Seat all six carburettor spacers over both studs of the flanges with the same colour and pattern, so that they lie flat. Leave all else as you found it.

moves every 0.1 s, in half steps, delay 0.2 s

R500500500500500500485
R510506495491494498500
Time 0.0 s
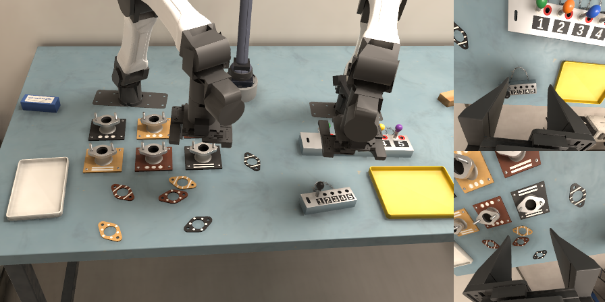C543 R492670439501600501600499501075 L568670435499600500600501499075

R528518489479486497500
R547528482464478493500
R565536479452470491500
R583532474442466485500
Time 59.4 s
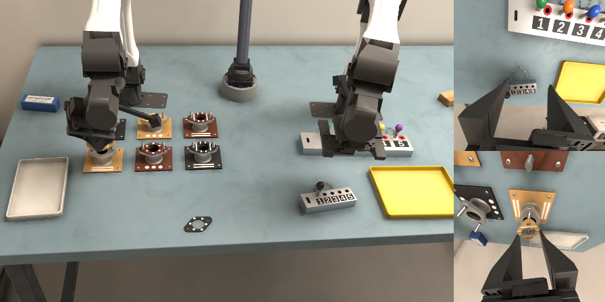C543 R432681441455589502529517406038 L568670435499600500600501499075

R489506528519496503500
R490506533519496503500
R490504531510498503500
R489502528502498504500
R489502525492498503500
R490504521483500504500
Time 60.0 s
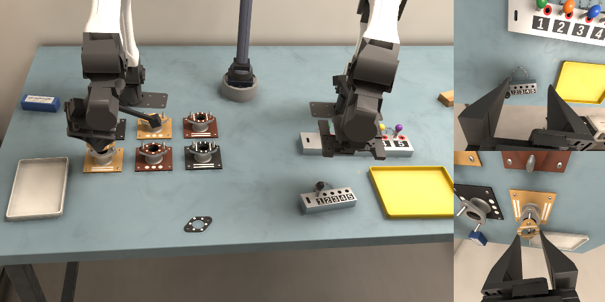C543 R432681442455589503530518406038 L568670435499600500600501499075

R491506511472500502500
R492510503466502503500
R492522501472502502500
R493536502482502503500
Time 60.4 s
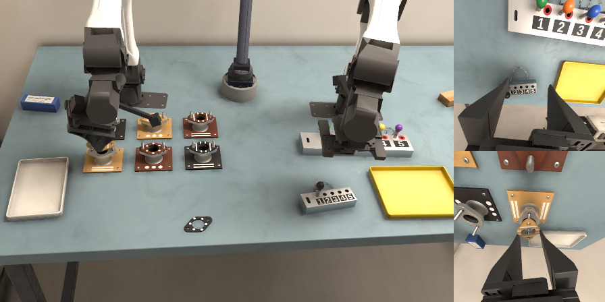C543 R432681442455589496530510405038 L568670435499600500600501499075

R495546509496502502500
R497548519506500500500
R497538521
R497530521
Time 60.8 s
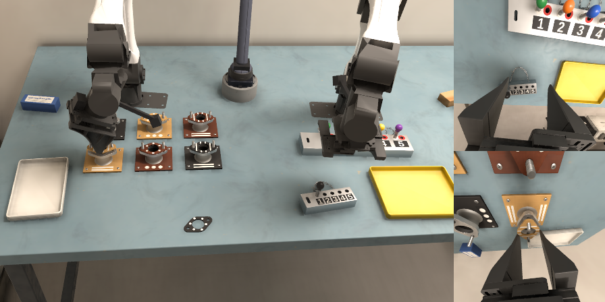C543 R432684441456588485530499405038 L568670435499600500600501499075

hold
hold
R497528521510500501514
hold
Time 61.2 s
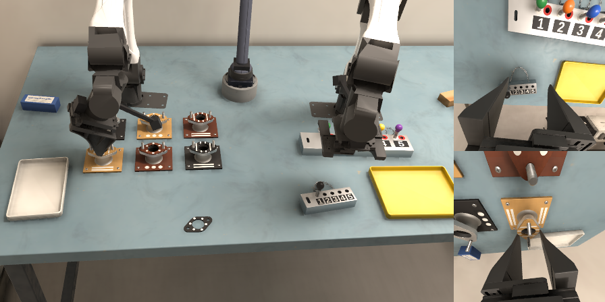C543 R432686441456588484530498405038 L568670435499600500600501499075

hold
hold
R499488502503500500500
R502446489496500499500
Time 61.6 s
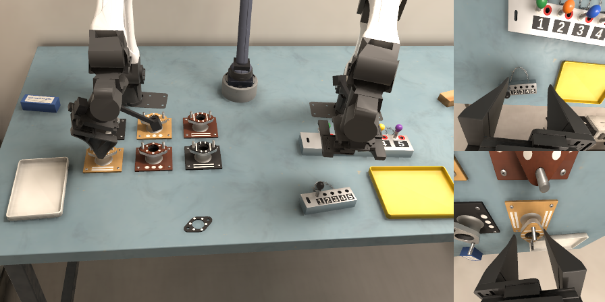C543 R432688443455588486530500404052 L568670435499600500600501499075

R509414471493500499500
R519394453496498502500
R537394429494496500508
R556414416496494502500
R573452412503492503500
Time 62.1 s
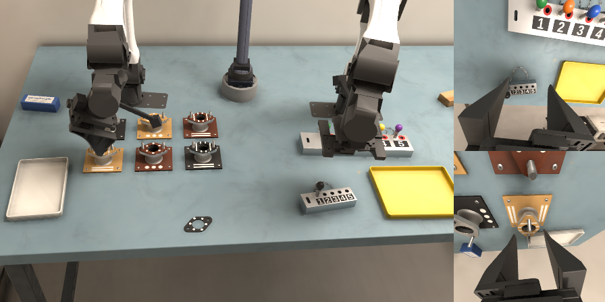C543 R432681440456588484530498405052 L568670435499600500600501499075

R584482411506492502500
R591498409504492501500
R595508407502492501500
R601516410499492502500
